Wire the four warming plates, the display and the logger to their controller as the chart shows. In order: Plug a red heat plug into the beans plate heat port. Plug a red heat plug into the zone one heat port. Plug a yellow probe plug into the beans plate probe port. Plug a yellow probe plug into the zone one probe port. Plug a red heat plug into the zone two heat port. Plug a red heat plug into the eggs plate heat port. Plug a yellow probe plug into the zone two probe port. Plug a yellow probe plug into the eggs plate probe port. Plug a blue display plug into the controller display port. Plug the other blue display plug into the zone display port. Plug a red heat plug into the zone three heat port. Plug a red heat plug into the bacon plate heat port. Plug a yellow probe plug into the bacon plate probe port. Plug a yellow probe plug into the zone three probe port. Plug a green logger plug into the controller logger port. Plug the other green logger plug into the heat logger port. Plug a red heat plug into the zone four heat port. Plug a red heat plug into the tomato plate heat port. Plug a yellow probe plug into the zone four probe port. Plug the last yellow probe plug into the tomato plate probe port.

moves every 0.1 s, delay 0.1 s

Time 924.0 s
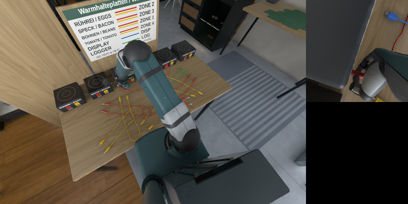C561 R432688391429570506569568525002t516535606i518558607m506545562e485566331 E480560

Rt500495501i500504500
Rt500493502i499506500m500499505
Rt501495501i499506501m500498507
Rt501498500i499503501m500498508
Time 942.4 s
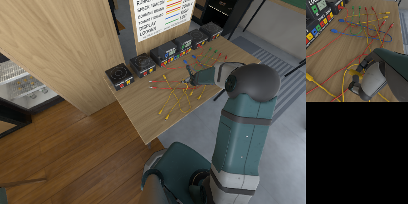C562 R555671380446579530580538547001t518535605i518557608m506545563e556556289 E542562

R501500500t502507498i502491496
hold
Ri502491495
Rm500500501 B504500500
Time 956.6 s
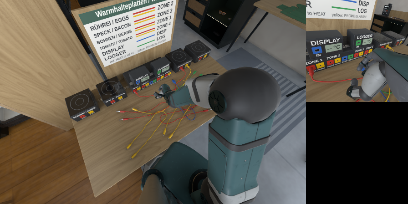C562 R503665351450585517531500595014t517526606i517568608m506544575e534544274 E542562

R456505473500489500500
R455509473500489500500
R460519476499490500500
R467528481500492500500
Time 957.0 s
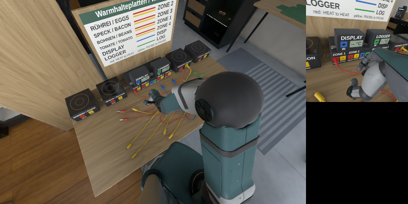C562 R487667341448585510517500598014t517526606i517568608m506544575e528545272 E542562

R478535487500495501500
R489536493500498501500
R496530497500499500500
R498521498
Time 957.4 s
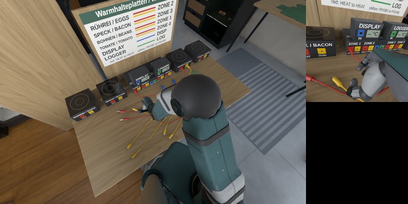C562 R477683335447585505509500600014t517526606i517568608m506544575e518557281 E542562

R499511499
hold
hold
hold
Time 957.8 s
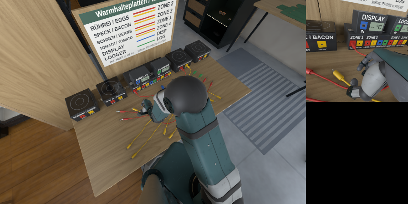C562 R477687335447585505509500600014t517526606i517568608m506544575e517559283 E542562

R491501501500499500500t500502499i500498499m500500499
R481503502500497500500t501508498i501493497m500500497
R473505503500495500500t500503499i500497499m500500499
R469506503500495500500t501508497i501492497m500500498
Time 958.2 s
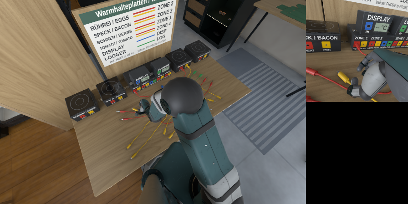C562 R471688335447585503505500600008t518531605i518564606m506544573e515560283 E542562

R475509503500496500500t500499501i500499501m500500501
R483512502500497500500t500506498i501493498m500500499
R491514501t499496502i499503502m500500502
R498515499t500497502
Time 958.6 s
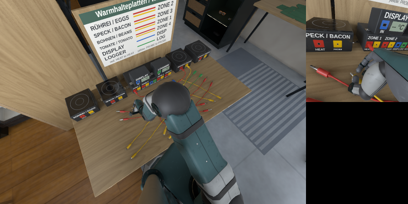C562 R461693336447585500500500600002t518535604i519559605m506544572e509567284 E542562

R505510497i499505502
R508504496500501500500t500498501
R507502496
R503502498
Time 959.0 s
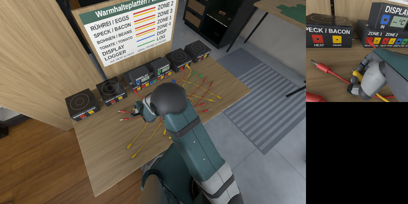C562 R463696335447585500501500600008t519531606i518564607m506544574e508568286 E542562

Ri500500501
Rt498504500i500496501
Rt499504500
Rt499504500i500495500
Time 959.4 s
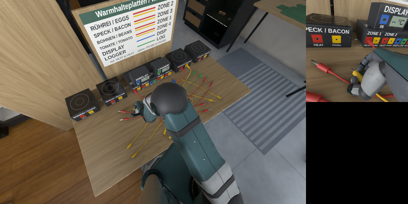C562 R463695335447585500501500600006t518532607i518562608m506544574e508568286 E542562

Rt500502499i501497499
Rt500509495i502491495m500500498
Rt501516491i503485491m500500497
Rt501518490i503484490m500500497
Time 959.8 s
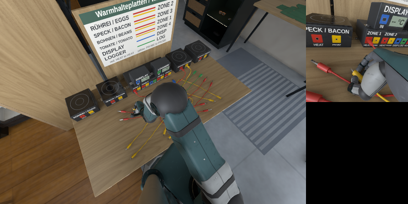C562 R463696335447585500501500600004t519533606i519560607m506544573e508568286 E542562

R500502500i503484491m500500497
Rm500500497
Rt501517492m500500497
Ri503484490m500500497
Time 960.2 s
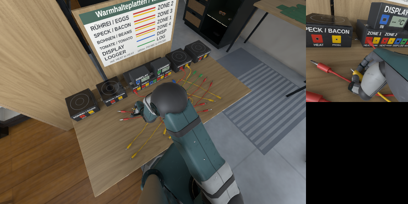C562 R463696336447585500501500600002t519535604i518559607m506545569e508568286 E542562

hold
Rm500500497
hold
hold
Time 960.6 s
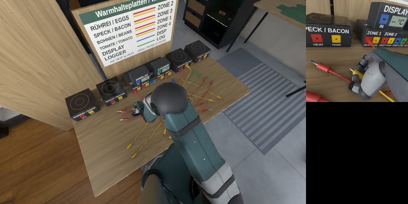C562 R464696335447585500501500600001t519536604i520559608m506546565e508568286 E542562

Ri501483489m500500498
hold
hold
hold
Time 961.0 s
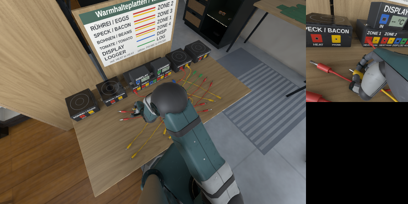C562 R464696335447585500501500600001t518537604i520559608m506546563e508568286 E542562

hold
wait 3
R500500500
hold
hold
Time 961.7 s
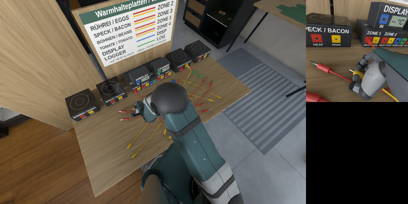C562 R464696335447585500501500600001t517537604i520559608m506546563e509568286 E542562

hold
R500500500
hold
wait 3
Rt502509496i501488492m500499503
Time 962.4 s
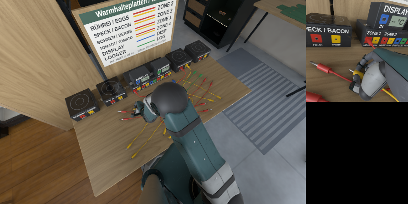C562 R464696335447585500501500600001t517537604i520559608m506546563e509568286 E542562

Rt500498502i499498497m500500506
Rt500492503i497505499m500497507
Rt500492503i496507500m500499505
Rt501492503i498507501m500500504
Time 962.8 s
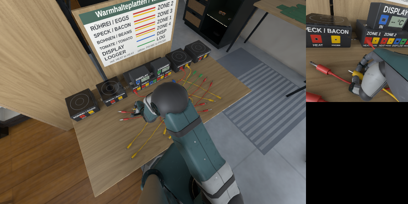C562 R464695336447585500501500600006t517532606i519562607m506543568e509568286 E542562

Rt500494501i498503501m500500505
Rt500496500i499501500m500500506
Ri500499500m500500507
Rt500500499m499501507
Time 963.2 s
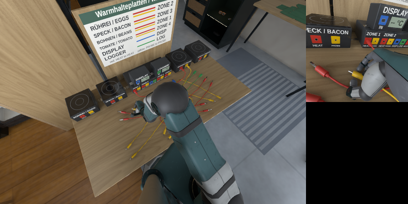C562 R464695336448585500501500600015t517525607i517566608m507543571e509568286 E542562

Rt500502500m499501508
Rt500503500m499501509
Rt500502500
Rm500502507
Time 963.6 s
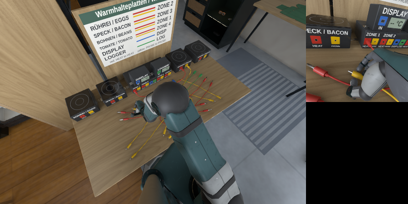C562 R464694336448585501501500600012t518527607i518566608m506543574e509567286 E542562

R500506497
R503507495
R505508493499501501500t500505500i500495500m500501501
Rm500500499
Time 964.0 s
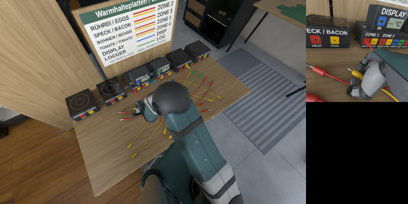C562 R465694336448585501501499600012t518528607i518566608m506543575e509567286 E542562

Ri500495500
Ri500501500
Rt499498500i500498499
Rt500503499i501493497m500500498
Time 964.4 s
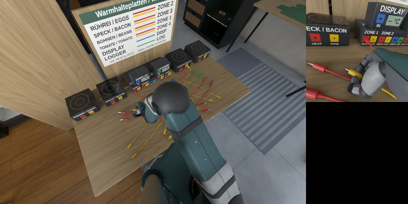C562 R466695334447585501502500600005t518533605i518562608m506543574e509568286 E542562

Rt501510496i503486493m500500497
Rt502516493i504483490m500500497
Rt502516493i503484491m500500497
Rm500500497
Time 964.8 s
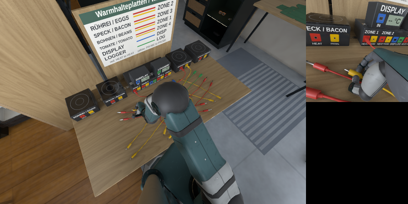C562 R466695334447585501502500600001t518534604i518558607m506543571e509568286 E542562

Rt502516493m500500497
Rt502517492i504483490m500500497
Rm500500497
hold
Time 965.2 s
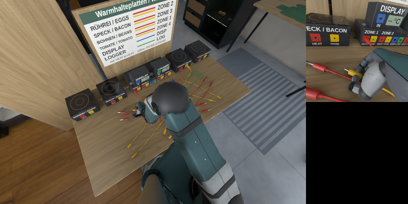C562 R466695334447585501502500600001t518535605i518557608m506543566e509568286 E542562

Ri504482489m500500497
R499500501
R500492501
R500483502500501501500t502518490i504482488m500501499
R502476503498503502500t502515492i504484490m500501499
